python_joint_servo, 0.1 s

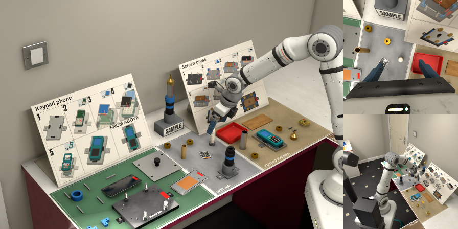R joints 32 19 116 -1 27 1, 499 -279 102, 25 -17 -95, -54 -84 0, 98. Torso joints 434. Base. Camera 657 1407 1223, 1 -84 -54, -100 -3 3
arm.servo_j([0.564, 0.329, 2.030, -0.010, 0.475, 0.013])
arm.gripper.move(0.098)
torso.move(0.434)
base.move(0.000, 0.000, 0.000)

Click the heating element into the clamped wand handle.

arm.servo_j([0.562, 0.385, 2.035, -0.013, 0.413, 0.018])
arm.gripper.move(0.058)
